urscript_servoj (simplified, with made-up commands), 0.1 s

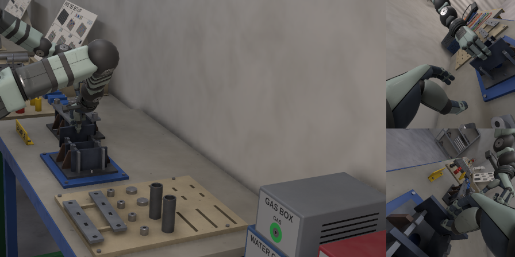R joints 112 15 54 102 12 -8 -79, 453 81 963, 3 12 -99, 14 98 12, 3, tips 12 31 104, 20 46 105, 4 46 105, -8 37 47. L joints 123 41 19 84 -28 -46 -80, 545 195 1020, 7 -34 -94, -19 92 -35, 50, tips 13 -8 104, 20 -70 105, 5 -71 106, -8 -34 55. Torso joints 762. Base. Camera -395 -1638 1645, 58 75 -33, 80 -59 7
right: servoj([1.9548, 0.2592, 0.9382, 1.7717, 0.2036, -0.1479, -1.3703])
right: rq_move(246)
right: set_thumb([0.012, 0.031, 0.104])
right: set_index([0.020, 0.046, 0.105])
right: set_middle([0.004, 0.046, 0.105])
right: set_ring([-0.008, 0.037, 0.047])
left: servoj([2.1518, 0.7084, 0.3283, 1.4578, -0.4834, -0.8112, -1.4049])
left: rq_move(98)
left: set_thumb([0.013, -0.008, 0.104])
left: set_index([0.020, -0.070, 0.105])
left: set_middle([0.005, -0.071, 0.106])
left: set_ring([-0.008, -0.034, 0.055])
set_torso([0.762])
set_base([0.000, 0.000, 0.0000])

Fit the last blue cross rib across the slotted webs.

right: servoj([1.9619, 0.2562, 0.9358, 1.7739, 0.2109, -0.1511, -1.3654])
right: rq_move(255)
right: set_thumb([0.013, 0.048, 0.097])
right: set_index([0.018, 0.038, 0.102])
right: set_middle([0.004, 0.038, 0.101])
right: set_ring([-0.008, 0.036, 0.047])
left: servoj([2.1522, 0.7083, 0.3280, 1.4588, -0.4832, -0.8103, -1.4051])
left: set_index([0.020, -0.071, 0.105])
set_base([0.000, 0.000, 0.0003])
